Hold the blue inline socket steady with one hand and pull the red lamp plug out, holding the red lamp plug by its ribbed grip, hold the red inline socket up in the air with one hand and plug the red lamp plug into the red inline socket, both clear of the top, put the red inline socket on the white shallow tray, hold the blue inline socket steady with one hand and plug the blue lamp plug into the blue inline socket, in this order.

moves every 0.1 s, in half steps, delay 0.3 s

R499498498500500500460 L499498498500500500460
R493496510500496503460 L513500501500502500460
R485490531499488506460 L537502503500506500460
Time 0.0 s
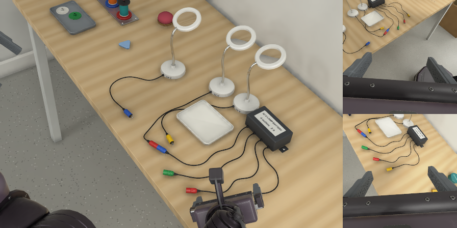C548 R539725399517561578594466506110e497713284 L418697461576564488483500401110e308667421

R476486552497480507500 L560506508500510500500
R470484568497474510460 L578508513500510500500
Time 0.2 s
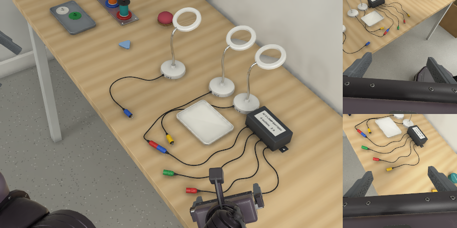C548 R537724401514561578594467509105e498712285 L420697461576564487482500402110e310667422

R465480575498470511460 L587508514500512500460
R462476574499470513460 L587506511502514499460
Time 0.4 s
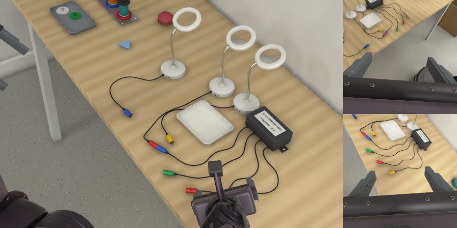C548 R535723406508562578594469515083e506710289 L425698462575564484479500402099e315669427

R461474573499470513500 L586508510502512499460
R461474573498470511500e572450579 L584508511500512500473
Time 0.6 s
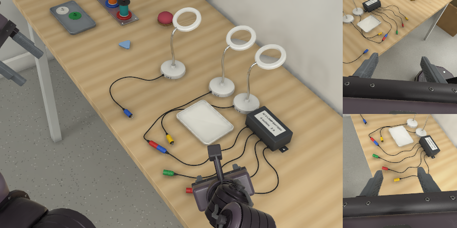C548 R532721415497563578593473526054e516706295 L435699464574564480474500403070e324670433

R463476569498470511500 L580506511500512500500
R467478563498472511500e549448575 L574504511500510500500
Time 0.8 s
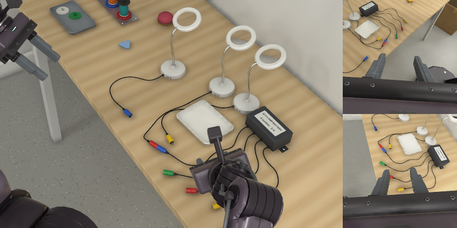C548 R528719423485563576591478536029e524701303 L445700465573564477470500405041e334670438

R469478559498474511500e534464581 L571504510502510499500
R469476559500476510500 L570506508502510499500
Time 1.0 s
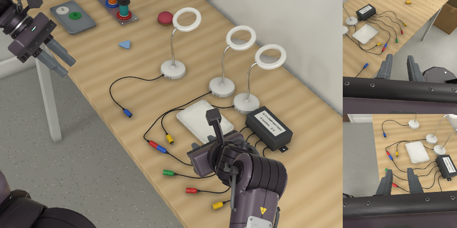C548 R524717431474563573587482547029e531696311 L454701467572564473465500406028e344668441

R464476563500474510500 L571506510500510500500
R462476567498472511500e503484616 L577506511500512500500
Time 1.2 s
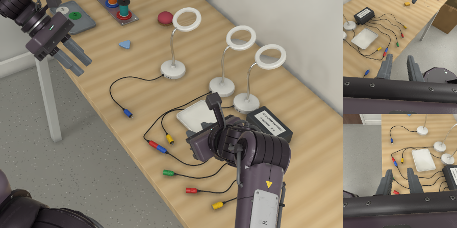C548 R521715438464563569582487555029e535691319 L463702468571564470461500408028e354666443

R460476571498470511500e502460615 L583510512500512500500e635450482
R465476567497472510500e497448608 L580510511500510500500e640446465
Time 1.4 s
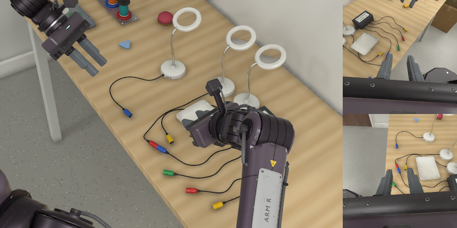C548 R518712445455561565577490563029e536692331 L471703469569564467457500410028e364664444

R467476561499474508500e489444604 L571504513502510499500e639464449
R470476551499478508500e482444594 L560500511503508498500e624494443
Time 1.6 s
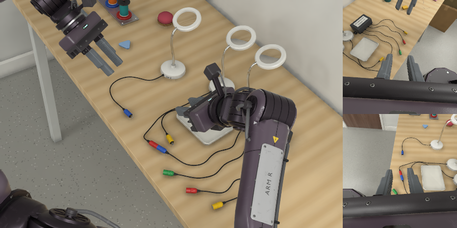C548 R514710453445560559570494571029e536688343 L481705471567564462452499412028e379658442

R475480540499482506500e478448582 L546498509503506498500e595522446
R482486526500488503500e478460558 L527498500502504499500e560530464
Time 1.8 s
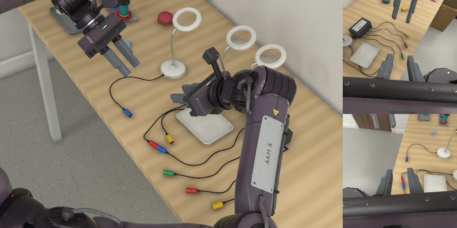C548 R511708461437558552562497578029e535682354 L490706473566564460449499414028e394654437

R488494511 L506500495500502500500e525522484
L496500495e508514494
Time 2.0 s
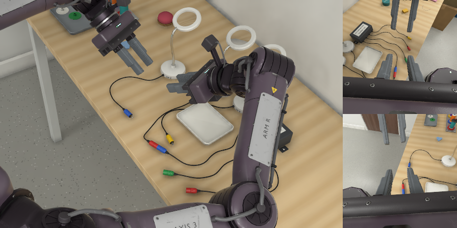C548 R509706465432556547556500583029e533676362 L496705474565564459446500416028e404655431

Le502510499
hold
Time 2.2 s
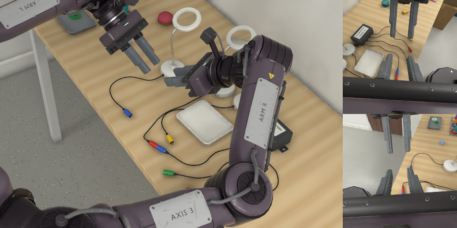C548 R508706467431556545555500584029e532674365 L497705474564564458445500417028e407657429

R498498497
hold
